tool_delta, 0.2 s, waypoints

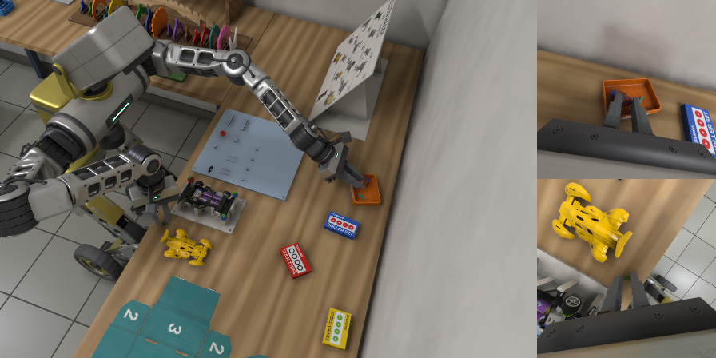R -227 1008 574, 8 98 -18, -91 0 -41, 17. L 308 1002 713, 79 55 -28, -33 0 -94, 17. Base. Camera 1034, 4 82 58, 100 -5 0

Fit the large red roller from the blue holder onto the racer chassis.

R498500510499501501500 L500500500500500500483 B500500500
